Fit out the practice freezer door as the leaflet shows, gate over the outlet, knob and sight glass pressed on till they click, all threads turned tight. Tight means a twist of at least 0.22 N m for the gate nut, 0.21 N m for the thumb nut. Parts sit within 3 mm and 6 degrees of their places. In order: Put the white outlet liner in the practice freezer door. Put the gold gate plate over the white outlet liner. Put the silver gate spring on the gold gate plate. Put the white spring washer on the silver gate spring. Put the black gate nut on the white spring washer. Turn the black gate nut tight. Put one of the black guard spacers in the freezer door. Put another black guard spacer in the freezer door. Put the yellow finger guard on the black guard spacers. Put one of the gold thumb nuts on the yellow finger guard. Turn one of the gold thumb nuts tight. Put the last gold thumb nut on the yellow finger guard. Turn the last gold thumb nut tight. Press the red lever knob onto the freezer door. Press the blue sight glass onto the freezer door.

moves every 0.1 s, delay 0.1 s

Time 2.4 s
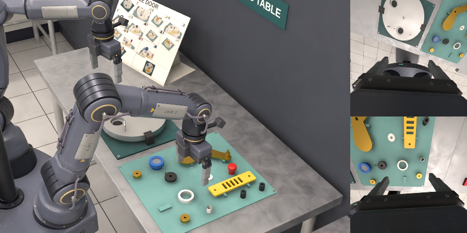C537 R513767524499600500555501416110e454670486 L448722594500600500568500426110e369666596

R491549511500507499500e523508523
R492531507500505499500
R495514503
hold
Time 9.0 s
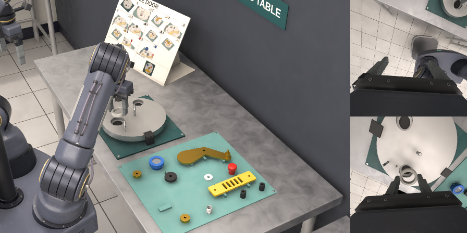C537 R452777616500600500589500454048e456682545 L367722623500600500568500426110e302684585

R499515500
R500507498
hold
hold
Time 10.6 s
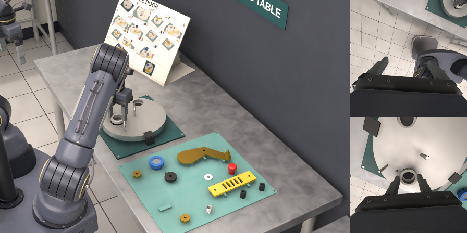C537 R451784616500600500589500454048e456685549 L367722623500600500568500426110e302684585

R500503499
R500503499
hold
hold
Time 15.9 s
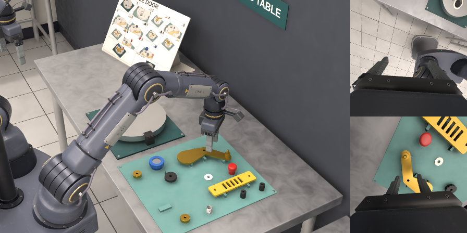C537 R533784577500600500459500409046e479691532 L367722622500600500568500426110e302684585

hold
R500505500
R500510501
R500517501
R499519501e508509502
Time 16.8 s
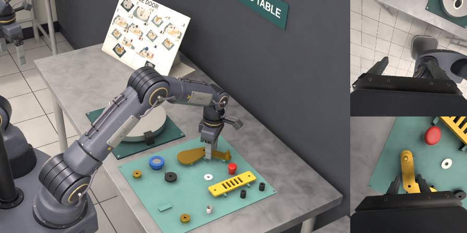C537 R534793578500600500459500409046e482695534 L367722622500600500568500426110e302684585

hold
R499499499500500500500
hold
hold
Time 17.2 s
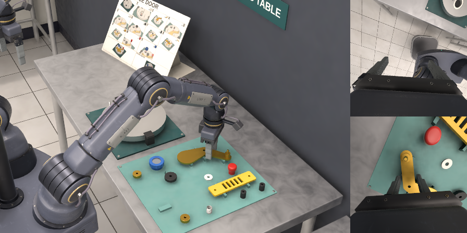C537 R533793578500600500459500409034e482695534 L367722622500600500568500426110e301684585

hold
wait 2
R500492500
R498484501
R492472504
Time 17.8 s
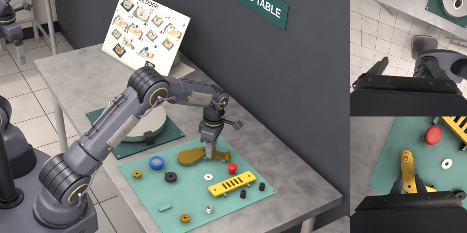C537 R534792578500600500459500409033e482694533 L367722622500600500568500426110e302684585

R484465509
R473468517
R463476525
R454482530
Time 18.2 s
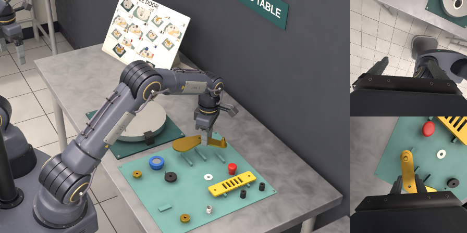C537 R528781583500600500459500409033e477689533 L367722622500600500568500426110e301684585

R451485532
R449487533
R449488534
R448488534
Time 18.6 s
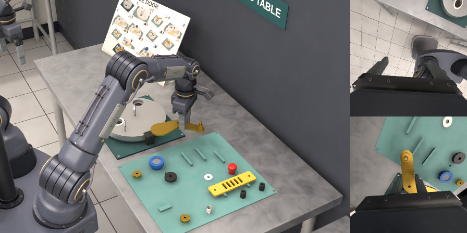C537 R506774599500600500459500409033e465683540 L367722622500600500568500426110e302684585

R450488532
R449487533500499501500
R451488532
R457494527
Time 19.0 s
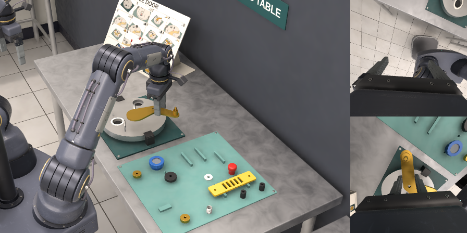C537 R487770612500600500460500409033e458683545 L367722623500600500568500426110e302684585

R463500523
R479506513
R492507505
R498505500
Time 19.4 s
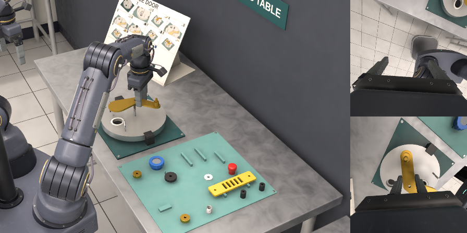C537 R473771622500600500460500408033e451685552 L367722623500600500568500426110e302684585

hold
hold
hold
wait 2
R501498498
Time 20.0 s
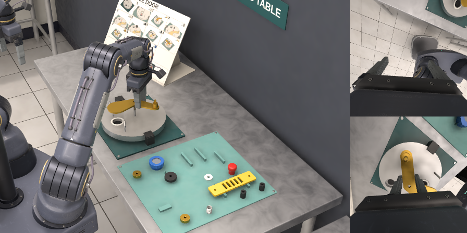C537 R472772622500600500460500408033e451685552 L367722623500600500568500426110e302684585

hold
hold
R500498498
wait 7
R500499498
R500501499
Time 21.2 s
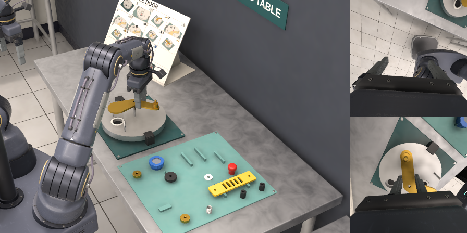C537 R473772622500600500460500408033e451685552 L367722623500600500568500426110e302684585

R499503499
R499504499
R499504498
R500504498
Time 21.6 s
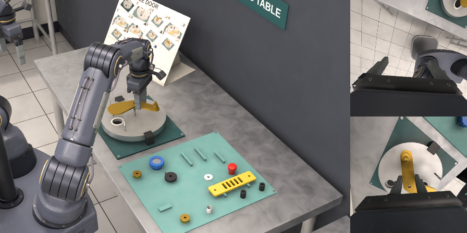C537 R472774622500600500460500408033e451686553 L367722623500600500568500426110e302684585

R500504498
R500504499
R500504499
R500503499
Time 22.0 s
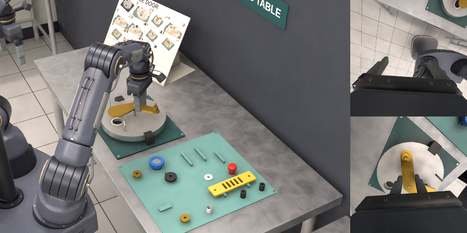C537 R472776622500600500460500408033e451686553 L367722623500600500568500426110e302684585

R500503498
R500504498
R500504498
R500504499
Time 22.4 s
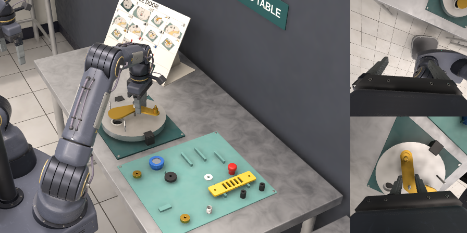C537 R472779622500600500460500408033e452687554 L367722623500600500568500426110e302684585

R500502499
hold
R500500498
hold
hold
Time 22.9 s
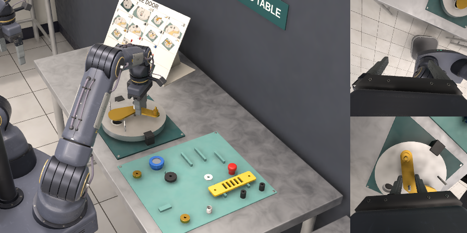C537 R472780622500600500460500408033e452687554 L367722623500600500568500426110e302684585

R498500499
R497500499
hold
hold
R498498499
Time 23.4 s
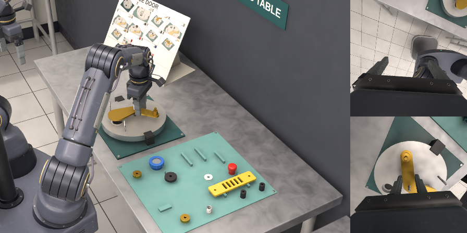C537 R472780622500600500460500408033e452687555 L367722623500600500568500426110e302684585

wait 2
R499502499
R499506499
R499510499
R500511499
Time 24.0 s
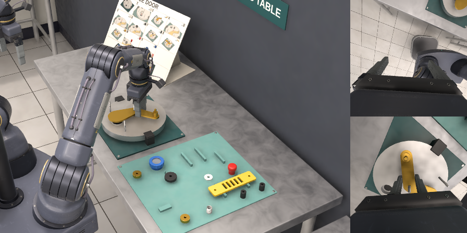C537 R472782622500600500460500408033e452688555 L367722623500600500568500426110e301684585

R500509498
R501506498
R501503498
R500500499
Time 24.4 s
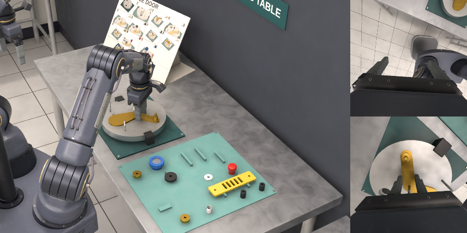C537 R472786622500600500460500408033e452689556 L367722623500600500568500426110e301684585

hold
hold
R500500498500500500513
hold
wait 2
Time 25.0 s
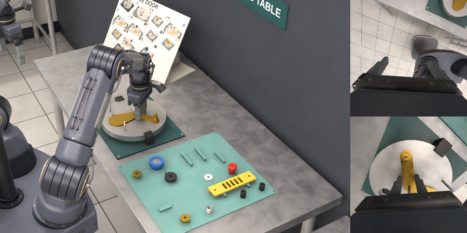C537 R472787622500600500460500408046e452690557 L367722623500600500568500426110e302684585

hold
hold
R500496499500500500483
R501488499500499500500
R503477494500497500500
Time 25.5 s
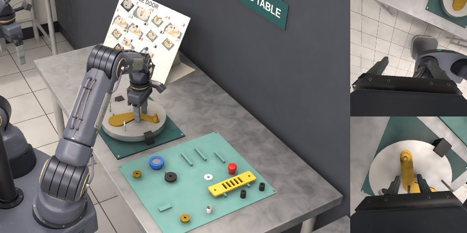C537 R472786622500600500460499408046e452689556 L367722623500600500568500426110e302684585

R507468485500493500500
R514470471500489500500
R523481456500487500500
R529492446500487500500
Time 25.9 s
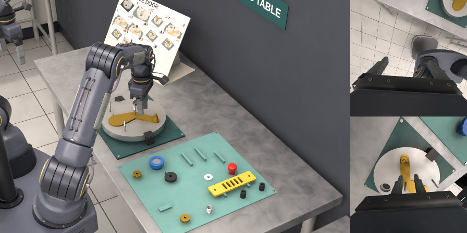C537 R475776617500600500469500405029e453684549 L367722623500600500568500426110e302684585

R530499442500486500500
R530502442500486500500
R530502443500486500500
R530502443500486500500
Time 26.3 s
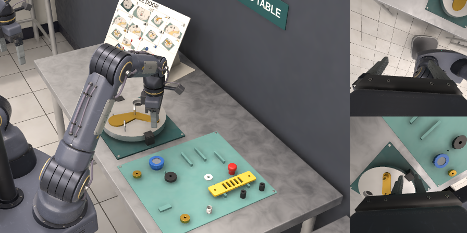C537 R487774593500600500488500401029e459676531 L367722623500600500568500426110e302684585

R530502442499486500500
R529502443499486500500
R530502443500486500500
R530502444500487500500
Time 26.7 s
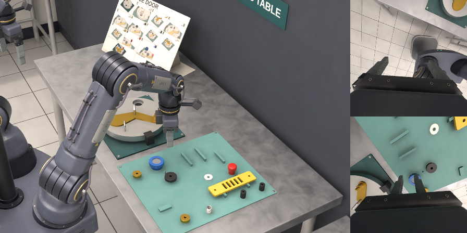C537 R499775569500600500509500400029e463673515 L367722623500600500568500426110e302684585

R530502443500486500500
R530502443500486499500
R529502443500486499500
R529502442499486500500
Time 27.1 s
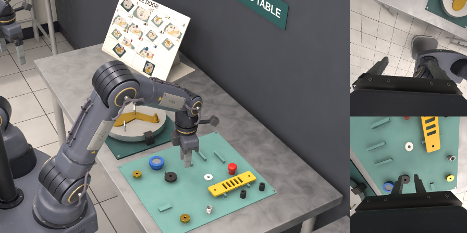C537 R513777542500600501531501405029e464672500 L367722622500600500568500426110e302684585

R530502443499486500500
R528505448499490500500
R524509455500495499500
R516512469
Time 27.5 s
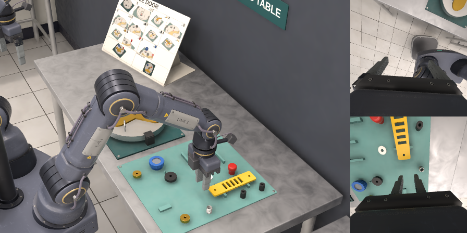C537 R524778519499600500546500411029e466674494 L367722622500600500568500426110e302684585

R508512483
R502509494
hold
hold
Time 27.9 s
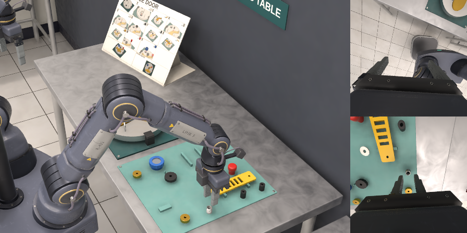C537 R527783513500600500547500412029e469675494 L367722622500600500568500426110e302684585

hold
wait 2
R499500501
hold
R499500501
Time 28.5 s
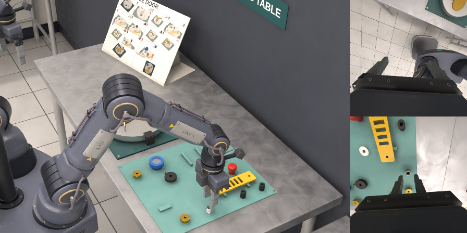C537 R527783513500600500546500411029e469675494 L367722622500600500568500426110e302684585

hold
hold
R499505500
R499513500
R499521500
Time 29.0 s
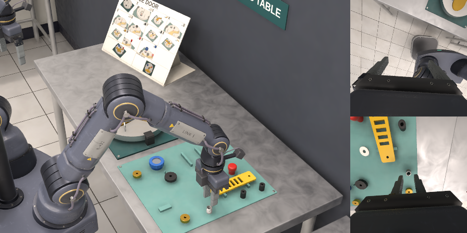C537 R527784513500600500546500411029e469676494 L367722622500600500568500426110e302684585

R499525500
R499521500
R499513500500500500483
R499506499
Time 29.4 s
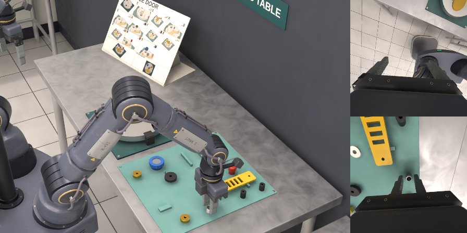C537 R527793514500600500546500411029e474679496 L367722622500600500568500426110e302684585

hold
hold
hold
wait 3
R499491500
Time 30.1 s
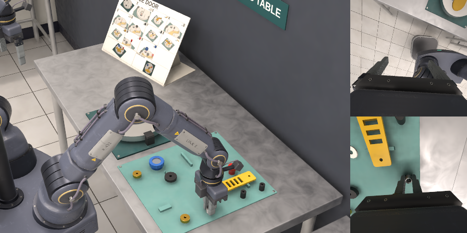C537 R527795514500600500546500411017e475680497 L367722622500600500568500426110e302684585

R498481502
R494468510
R487460521
R479463536
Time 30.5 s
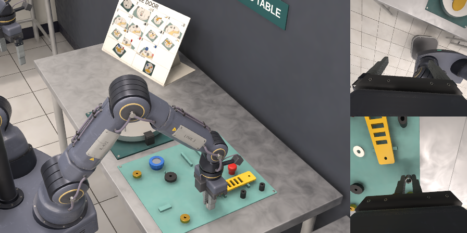C537 R526788515500600500546500411017e471677496 L367722622500600500568500426110e302684585

R472474547
R468485554
R467491555
R465493558
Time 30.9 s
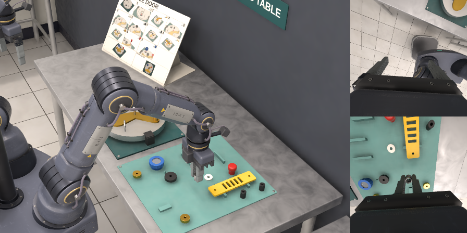C537 R516776533500600500546500411017e463672497 L367722622500600500568500426110e302684585

R467493557
R467493557
R467493557
R466493557
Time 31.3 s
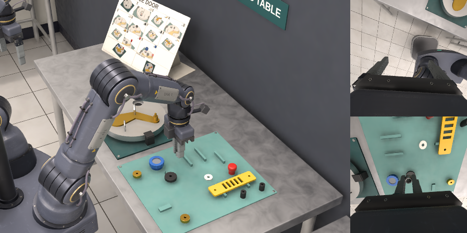C537 R501773561500600500546499411017e463672509 L367722622500600500568500426110e302684585

R466493557
R467493555
R466493557
R466493557
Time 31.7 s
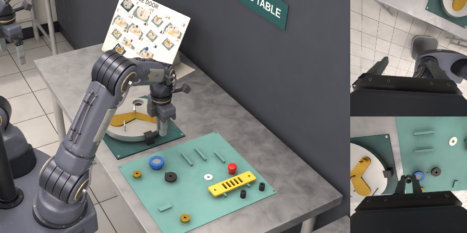C537 R490771582500600500546499411017e462674520 L367722622500600500568500426110e302684585

R466493557e494513539
R467493556
R467493556
R471498548
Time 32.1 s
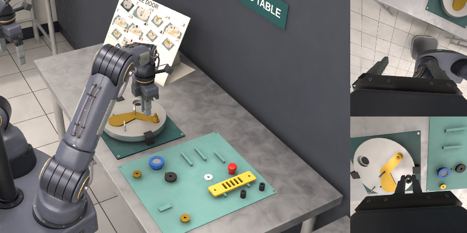C537 R475768610500600499546499411017e458681541 L367722623500600500568500426110e302684585

R475504541
R486509524
R494509509
R500505500
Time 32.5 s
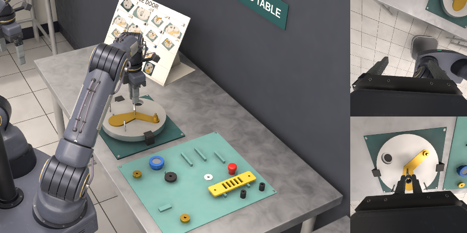C537 R466769625500600499546499411017e455686551 L367722623500600500568500426110e302684585

R501502498
hold
hold
hold
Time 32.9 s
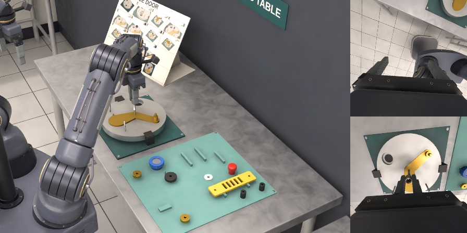C537 R466771625500600500546500411017e455687552 L367722623500600500568500426110e302684585

hold
R500499498
R501499497
hold
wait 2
